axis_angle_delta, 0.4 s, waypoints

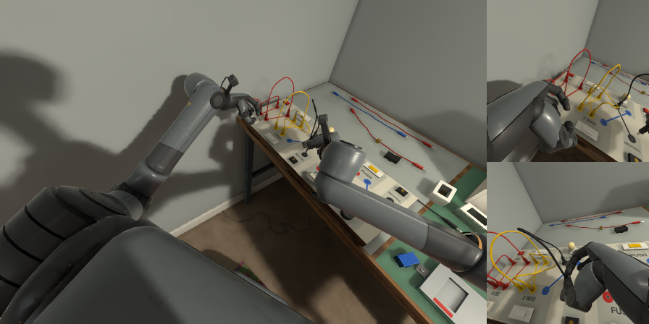R 586 46 904, 35 67 -65, 81 -57 -15, 0, tips 18 36 108, 25 57 108, 6 45 64, -14 43 56. L 591 238 919, 7 -71 -71, -96 -25 15, 10, tips 17 -28 107, 26 -64 109, 6 -44 75, -13 -40 67. Base. Head 28 52. Camera 116 37 1334, 54 29 -79, 47 -88 0

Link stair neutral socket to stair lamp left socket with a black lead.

right position: -0.2 0.1 -0.9; rotation: -0.38 0.65 -0.66 1.2; thumb: 0.1 0.6 -0.3; index: -0.1 -0.6 -0.4; middle: 0.0 0.0 -0.1; ring: 0.0 0.0 0.0
left position: 0.0 -0.1 -0.2; rotation: -0.82 0.20 -0.54 0.8; gripper: 1.0; thumb: 0.0 0.0 0.0; index: 0.0 -0.1 0.0; middle: 0.0 0.0 0.0; ring: 0.0 0.0 0.0
base: 0.0 0.0 0.0
